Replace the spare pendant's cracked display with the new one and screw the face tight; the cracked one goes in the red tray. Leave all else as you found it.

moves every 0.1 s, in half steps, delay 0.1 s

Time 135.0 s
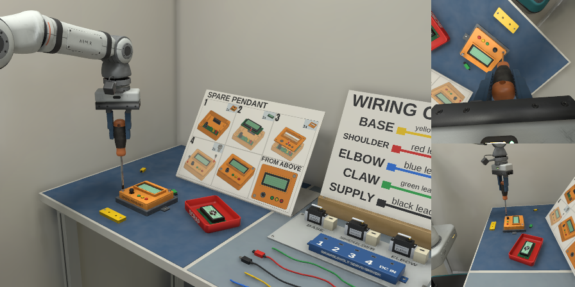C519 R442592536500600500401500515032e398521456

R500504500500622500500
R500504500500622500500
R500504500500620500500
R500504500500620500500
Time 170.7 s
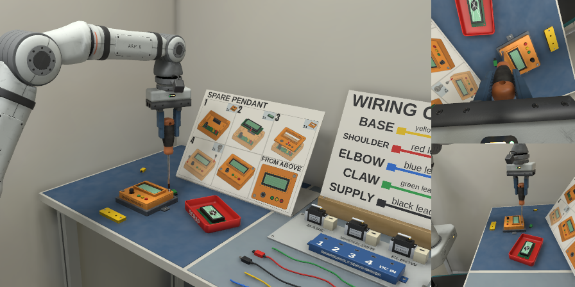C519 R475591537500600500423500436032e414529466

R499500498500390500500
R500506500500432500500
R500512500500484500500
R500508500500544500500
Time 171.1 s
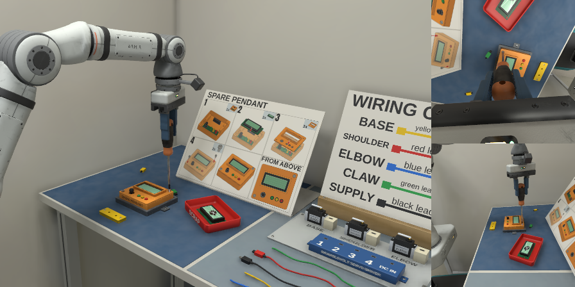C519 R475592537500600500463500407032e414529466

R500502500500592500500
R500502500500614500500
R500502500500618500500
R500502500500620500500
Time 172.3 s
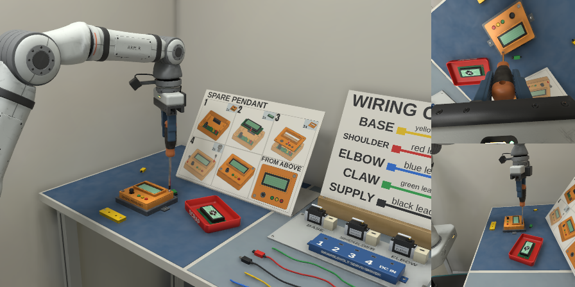C519 R475592537500600500478500598032e414529466

R500502500500618500500
R499502498500618500500
R499502498500620500500
R500502500500620500500
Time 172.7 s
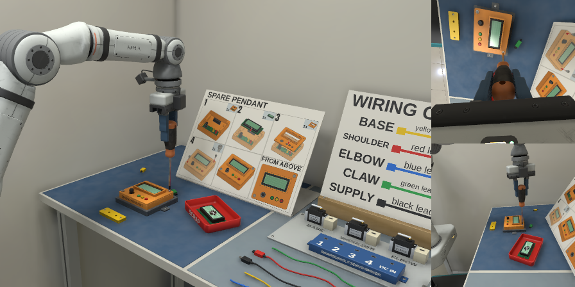C519 R475592537501600500562499578032e414529466

R500502500498618501500
R500502500500618500500
R499502498500620500500
R500502500500620500500
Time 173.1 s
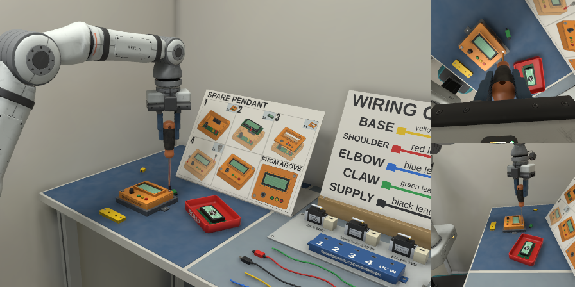C519 R475592537501600500600499501032e414529466

R500502500498610501500
R500502500500568500500
R499502498500526500500
hold
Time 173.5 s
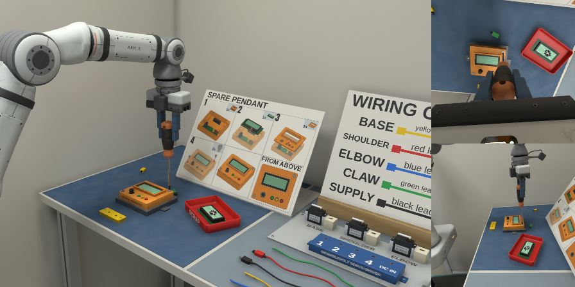C519 R475592537501600500587500450032e414529466

hold
R500494500
R500488500498490501500
R500490500500450500500
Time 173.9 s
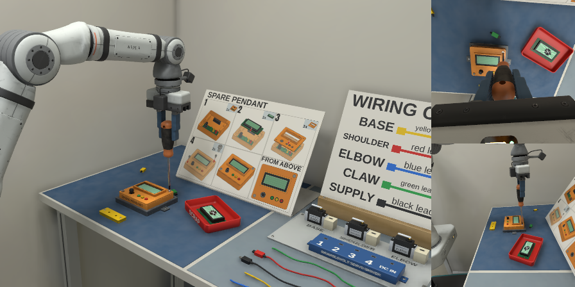C519 R475591537500600500588500452032e414529466

R500496500500406500500
R499498498500386500500
R500498500500382500500
R500498500500382500500
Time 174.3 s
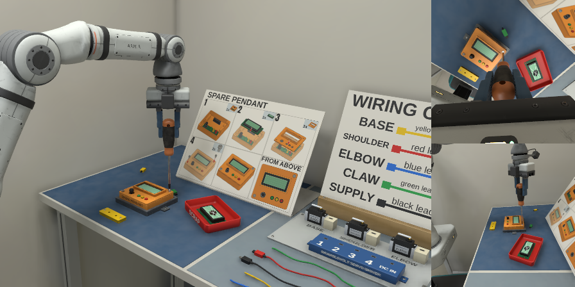C519 R475591537500600500596500527032e414529466

R500500500500380500500
R500500500500380500500
R500498497500382500500
R502498499500382500500
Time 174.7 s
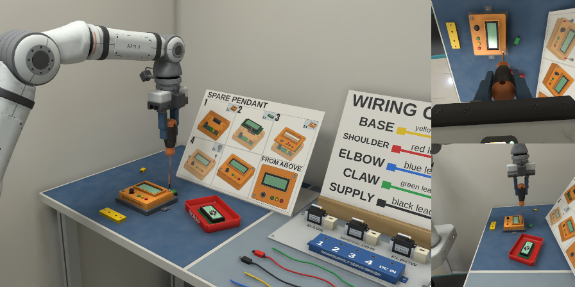C519 R475591537500600500539500592032e414529466

R500500500498382501500
R498500501498382501500
R500498500500380500500
R500498500500380500500
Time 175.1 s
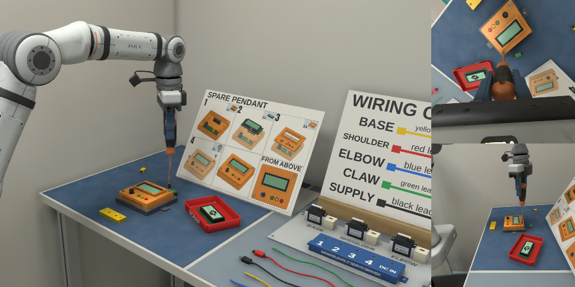C519 R475591537500600500453500588032e414529466

R500500500500382500500
R500500500500382500500
R499498498500382500500
R499498498500382500500
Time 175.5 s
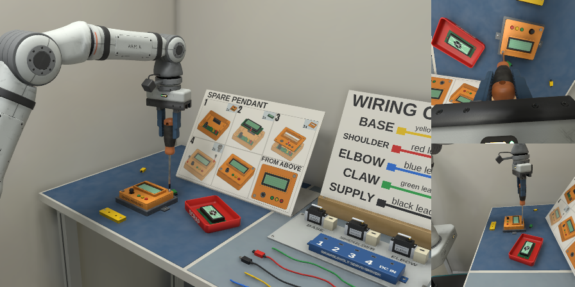C519 R475591537500600500402500520032e414529466

R500500500500380500500
R500500500500380500500
R500498500500382500500
R500498500500382500500
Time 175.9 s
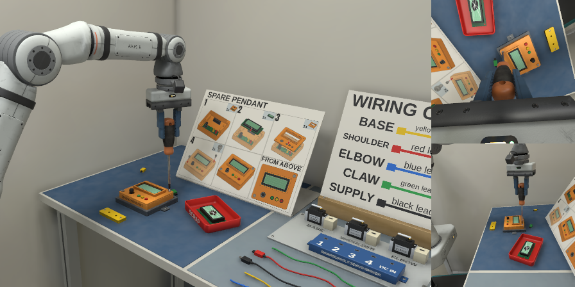C519 R475591537500600500423500436032e414529467

R500500500500390500500
R499506498502430499500
R499512498502482499500
R500508500500546500500
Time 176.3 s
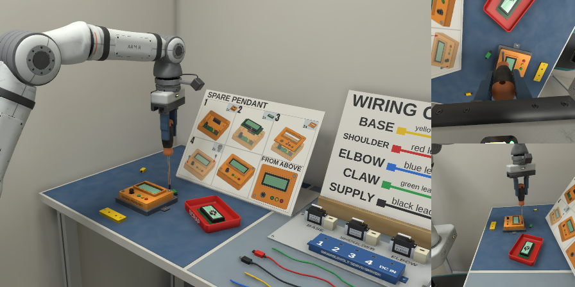C519 R475592537500600500464500407032e414529466

R500502500498594501500
R500502500500614500500
R500502500500618500500
R500502500500618500500
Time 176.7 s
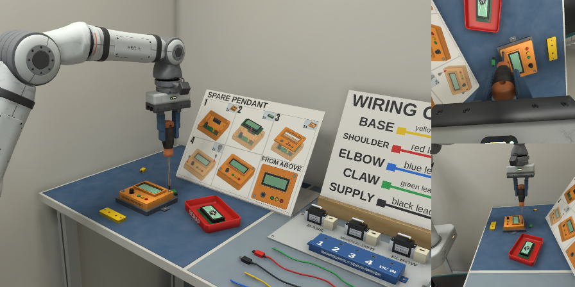C519 R475592537500600500409500459032e414529466

R500502500500618500500
R500502500500620500500
R500502500501620502500
R500502500501618502500
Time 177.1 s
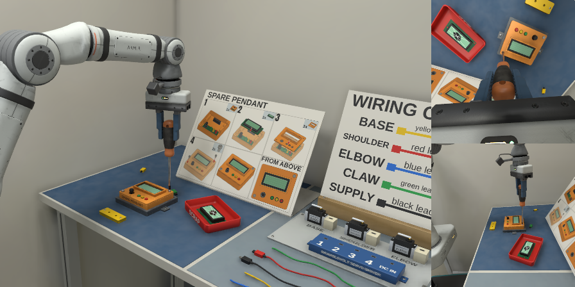C519 R475592537500600500411500545032e414529466

R500502500500618500500
R500502500500618500500
R500502500500620500500
R500502500501620502500
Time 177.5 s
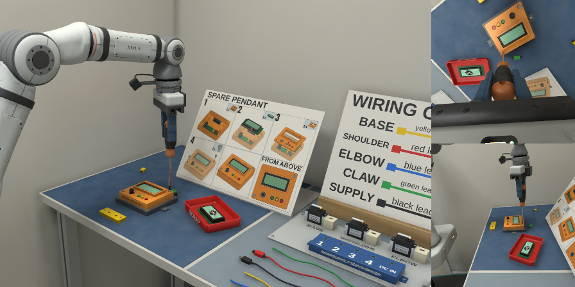C519 R475592537501600500479500598032e414529466

R500502500501618502500
R500502500500618500500
R500502500500618500500
R500502500500620500500
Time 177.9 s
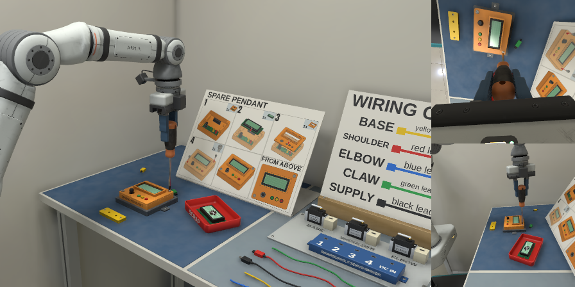C519 R475592537501600500562500578032e414529466

R500502500500620500500
R500502500500618500500
R500502500500618500500
R500502500500618500500
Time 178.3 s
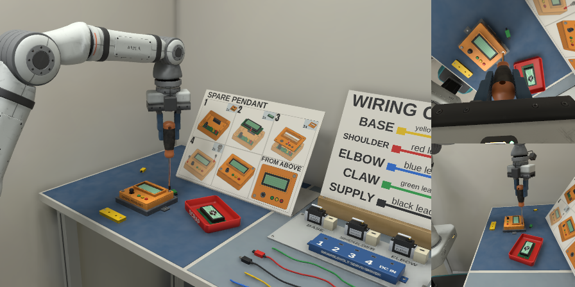C519 R475592537500600500600500501032e414529466

R500500500500610500500
R499494498500570500500
R499488498500518500500
R500488500500454500500
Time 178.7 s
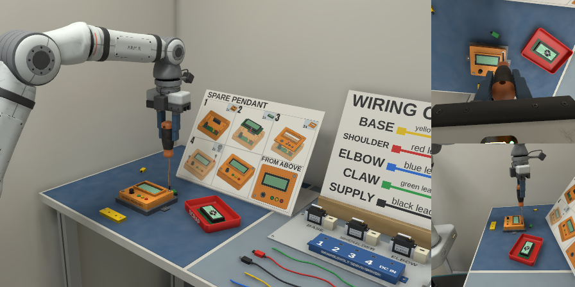C519 R475591537500600500588500452032e414529466

R500494500500406500500
R500500500500386500500
R499500498500382500500
R500498500500382500500
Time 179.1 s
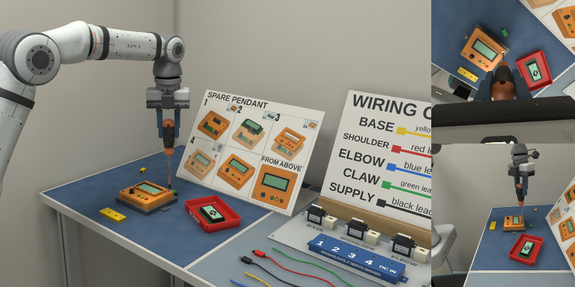C519 R475591537501600500596499528032e414529466

R500498500500382500500
R500500500498382501500
R502500499498382501500
R500500500500380500500
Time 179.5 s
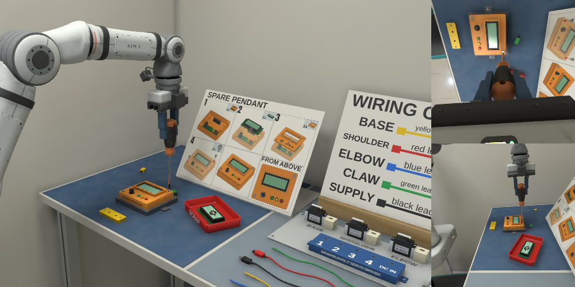C519 R475591537500600500540500592032e414529466

R499498498500380500500
R499498498500382500500
R500500500500382500500
R500500500500382500500
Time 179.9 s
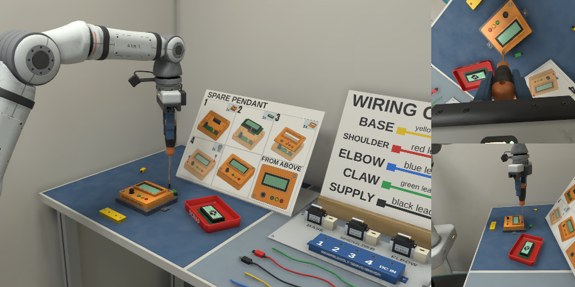C519 R475591537500600500454500589032e414529466

R500498500500382500500
R500498500500382500500
R500500500500380500500
R500500500500380500500
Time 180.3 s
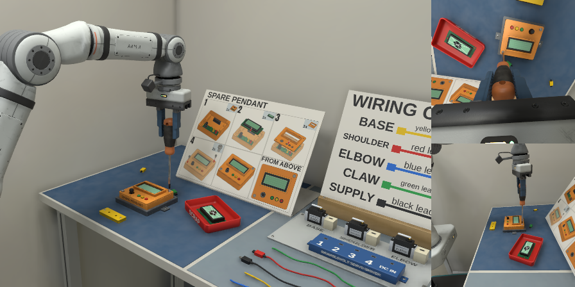C519 R475591537500600500402500520032e414529466

R500498500500382500500
R500498500500382500500
R499500498500382500500
R499500498500382500500
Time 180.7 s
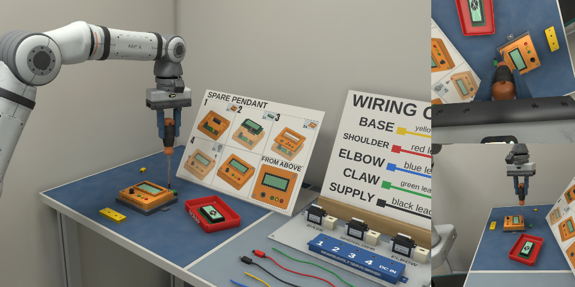C519 R475591537500600500423500437032e414529466

R500500500502388499500
R500504500502430499500
R500510500500476500500
R500508500500496500500
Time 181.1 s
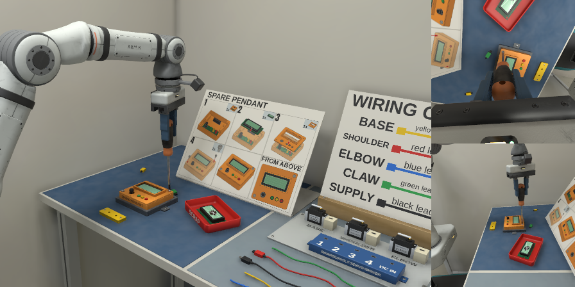C519 R475592537500600500466500406032e414529466

hold
hold
R500502500500550500500
R500502500500598500500
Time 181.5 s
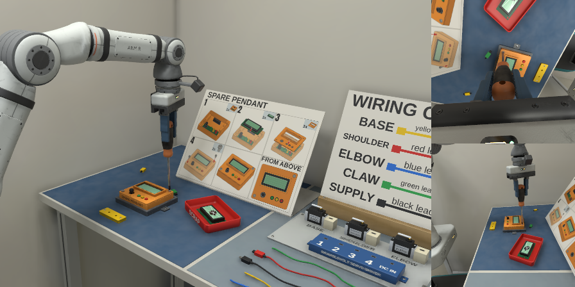C519 R475592537500600500453500412032e414529466

R500502500500618500500
R501502502500620500500
R501502502500620500500
R500502500500618500500
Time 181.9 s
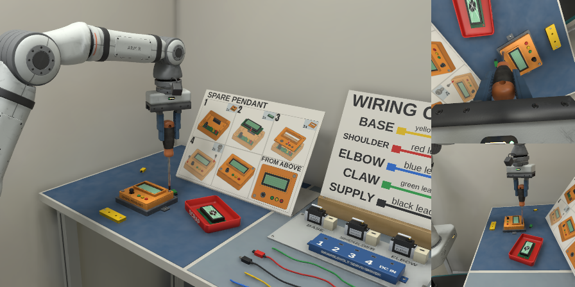C519 R475592537500600500402500480032e414529466

R502502499500618500500
R502502499500620500500
R502502499500620500500
R500502500500618500500
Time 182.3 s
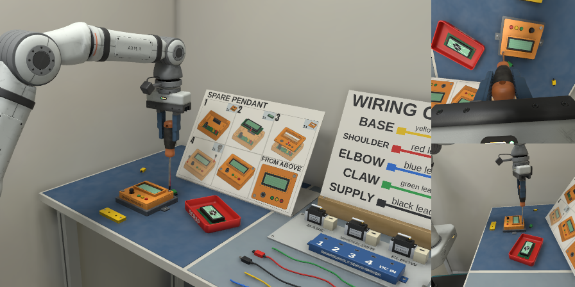C519 R475592537500600500423500564032e414529466

R500502500500618500500
R500502500500620500500
R500502500500620500500
R500502500500618500500
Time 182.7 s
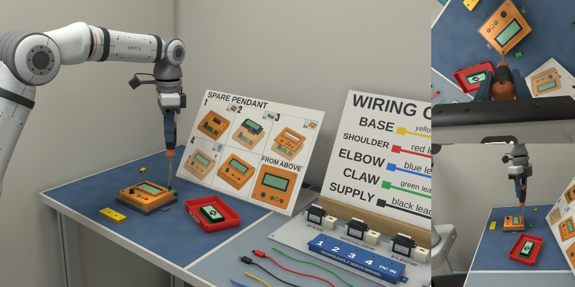C519 R475592537500600500501500600032e414529466

R500502500500618500500
R500502500500618500500
R500502500500618500500
R500502500500620500500
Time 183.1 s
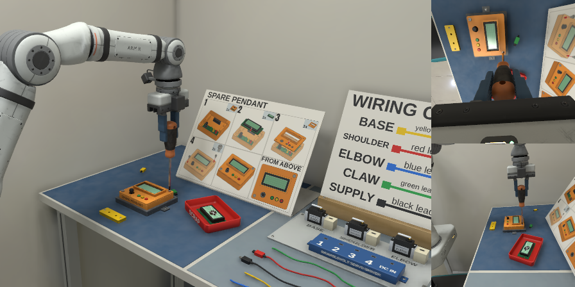C519 R475592537500600500578500563032e414529466

R500502500500620500500
R500502500500618500500
R500502500500618500500
R500500500500610500500
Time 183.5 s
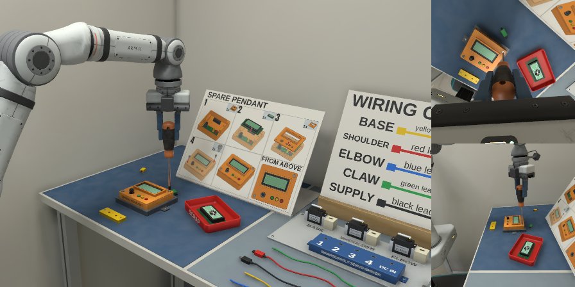C519 R475592537500600500598500479032e414529466

R500494500500570500500
R500488500500518500500
R500488500500454500500
R499496498500406500500
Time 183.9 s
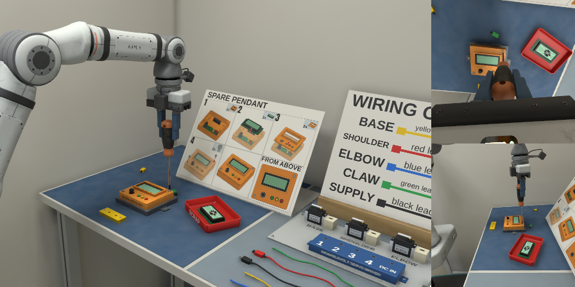C519 R475591537500600500593500464032e414529466

R499500498500386500500
R500498500500382500500
R500498500500382500500
R500500500500382500500
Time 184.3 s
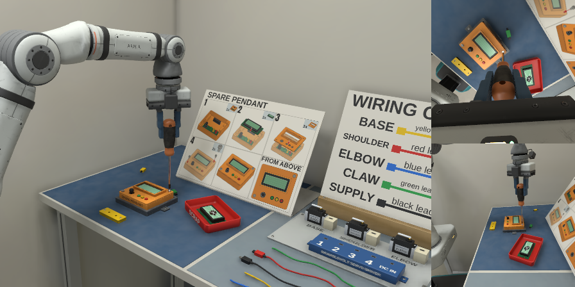C519 R475591537500600500588500548032e414529466

R500500500500382500500
R502498499500380500500
R502498499500380500500
R500498500500382500500
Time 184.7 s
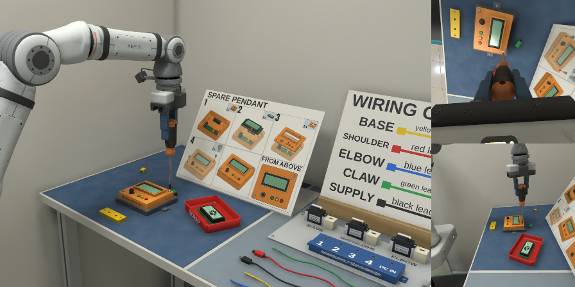C519 R475591537500600500518500598032e414529466

R500500500500382500500
R500500500500382500500
R499500498500382500500
R499498498500380500500
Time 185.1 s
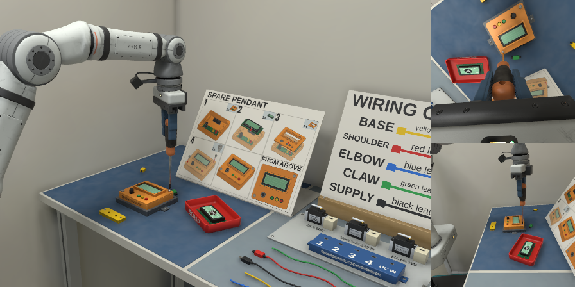C519 R475591537500600501435499576032e414529466

R500498500499380498500
R500500500499382498500
R498500501500382500500
R500498500500382500500
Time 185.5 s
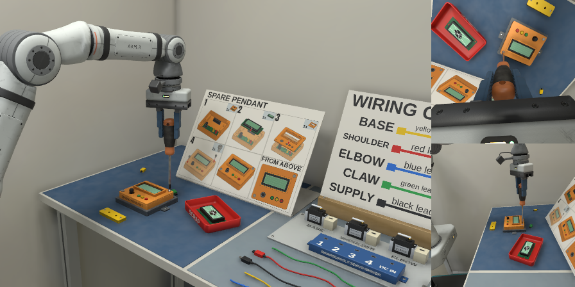C519 R475591537500600500400500498032e414529466

R500498500500382500500
R499500498500380500500
R499500498500380500500
R500500500500390500500
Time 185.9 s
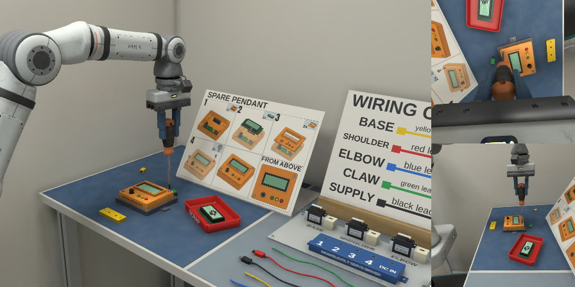C519 R475591537500600500439500421032e414529466

R500506500500432500500
R500512500500482500500
R500508500500544500500
R500502500500594500500
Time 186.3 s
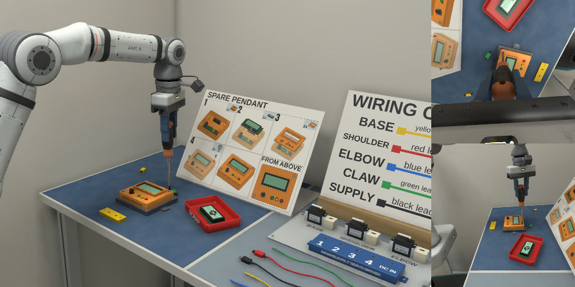C519 R475592537500600500452500412032e414529467

R500502500500616500500
R500502500500618500500
R500502500500618500500
R500502500500618500500
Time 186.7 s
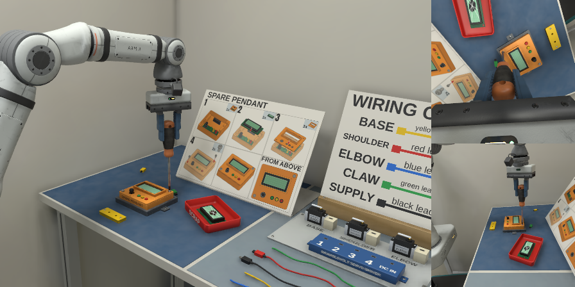C519 R475592537500600500402500480032e414529466

R500502500500620500500
R500502500500620500500
R500502500500618500500
R502502499500618500500
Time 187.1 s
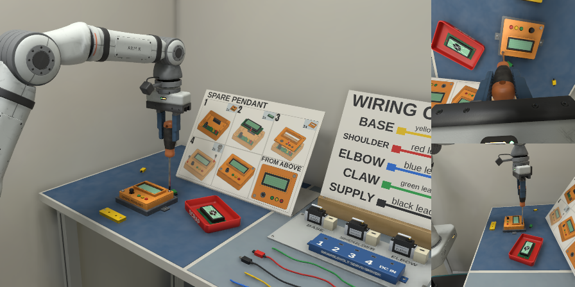C519 R475593537500600500423500563032e414529466

R502502499500618500500
R500502500500618500500
R500502500500620500500
R500502500500620500500
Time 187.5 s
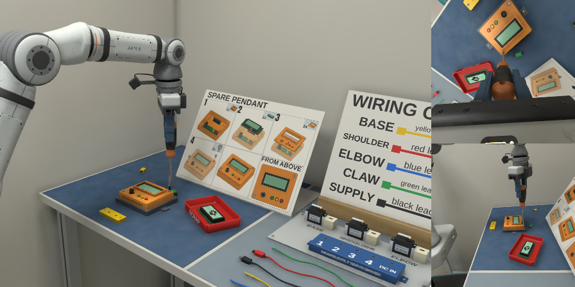C519 R475593537500600500501500600032e414529466

R500502500500618500500
R500502500500618500500
R500502500500620500500
R500502500500620500500
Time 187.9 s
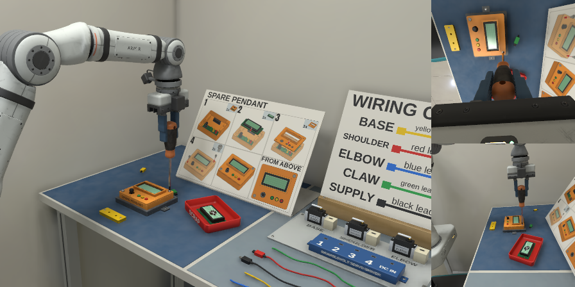C519 R475593537500600500578500563032e414529466

R500502500500618500500
R500502500500618500500
R500502500500618500500
R500502500500610500500
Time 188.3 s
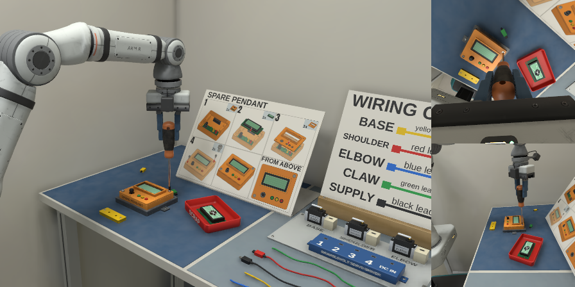C519 R475593537500600500598500479032e414529466

R500502500500570500500
R500502500500526500500
hold
hold
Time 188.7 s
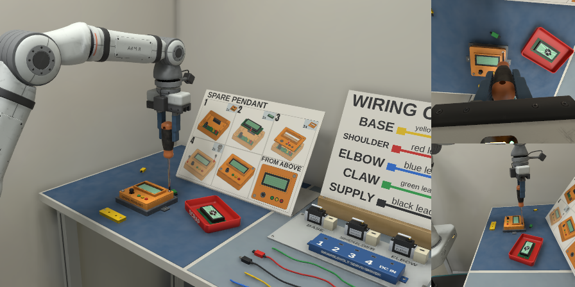C519 R475593537500600500586500450032e414529466

R500494500
R500488500500490500500
R500488500500450500500
R499494498500406500500
R499500498500386500500
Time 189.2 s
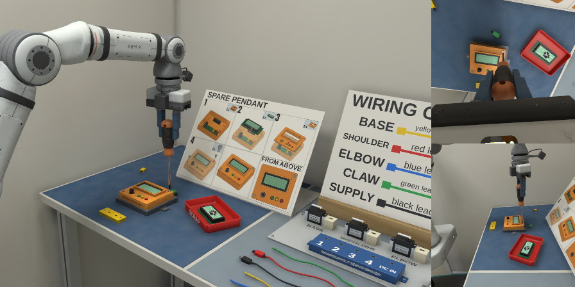C519 R475591537500600500596500473032e414529466

R500500500500382500500
R500498500500382500500
R500498500500382500500
R500500500500382500500
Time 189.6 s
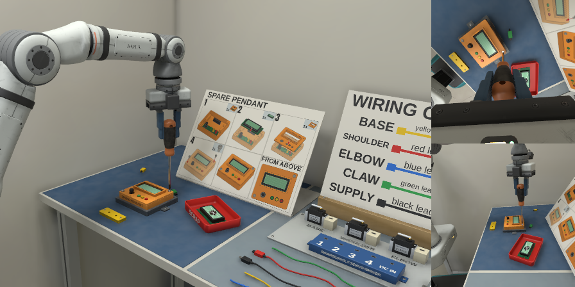C519 R475591537501600500582500557032e414529466

R502500499500380500500
R502500499498380501500
R500498500498382501500
R498498501500382500500
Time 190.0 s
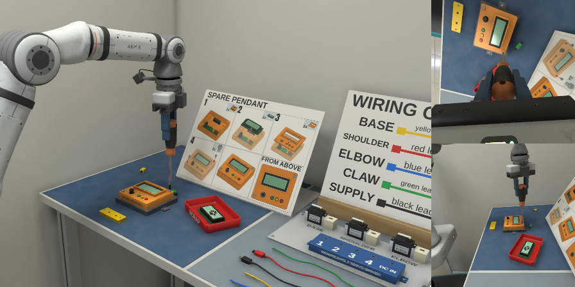C519 R475591537500600500507500600032e414529466

R500500500500382500500
R499500498500382500500
R500500500500380500500
R500498500500380500500
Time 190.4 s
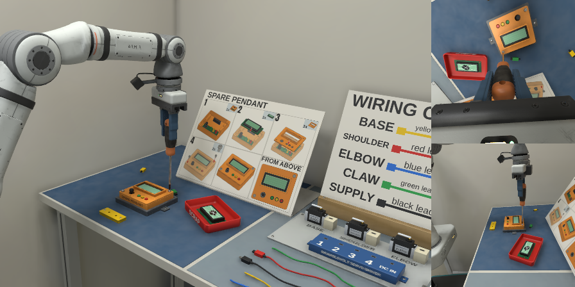C519 R475591537500600500427500569032e414529466

R500498500500382500500
R500500500500382500500
R499500498500382500500
R499498498500382500500
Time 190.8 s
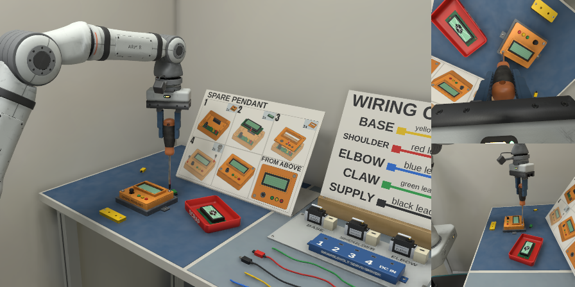C519 R475591537500600500401500487032e414529466

R500498500500380500500
R500498500500380500500
R500500500500390500500
R499506498502432499500
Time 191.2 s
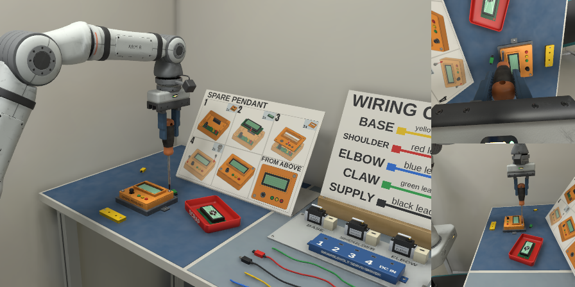C519 R475591537500600500447499415032e415529467

R500512500502482499500
R500508500500544500500
R500502500500594500500
R500502500500616500500
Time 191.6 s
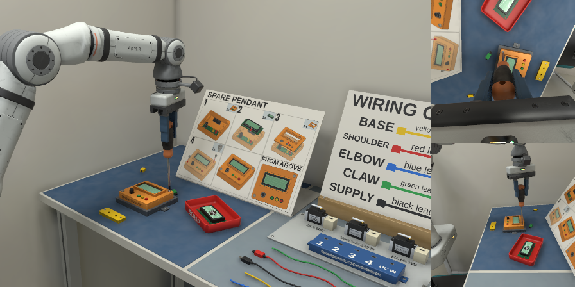C519 R475593537500600500444500417032e414529466

R500502500500618500500
R500502500500618500500
R500502500500618500500
R500502500500618500500
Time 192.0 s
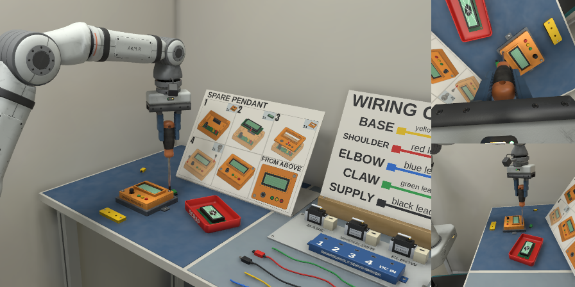C519 R475593537500600500400500491032e414529466

R500502500500620500500
R502502499500620500500
R502502499501618502500
R502502499500618500500
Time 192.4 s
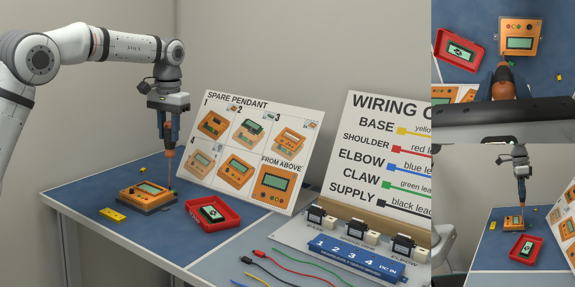C519 R475593537500600500430500572032e414529466

R500502500500620500500
R500502500500620500500
R500502500500618500500
R500502500500618500500
